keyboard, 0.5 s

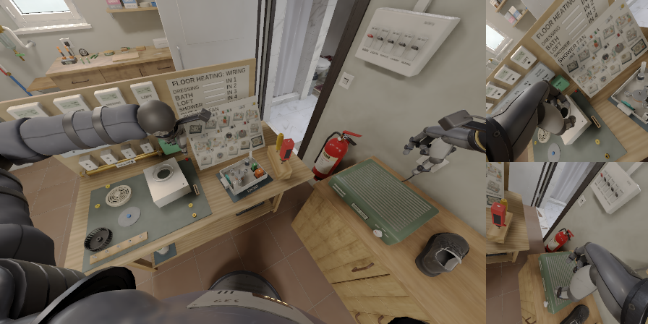R 454 329 283, 0 100 0, 28 0 96, 37, tips 15 11 124, 15 82 126, 6 44 74, -10 40 66, -22 39 60. L -202 400 397, 0 100 0, 32 0 -95, 10, tips 15 -29 123, 16 -65 125, 6 -43 74, -10 -40 66, -21 -39 59. Base. Head 8 50. Camera 717, 0 77 64, 100 0 0

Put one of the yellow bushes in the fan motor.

R> x1 L> a104 f55 w6 q10 z4
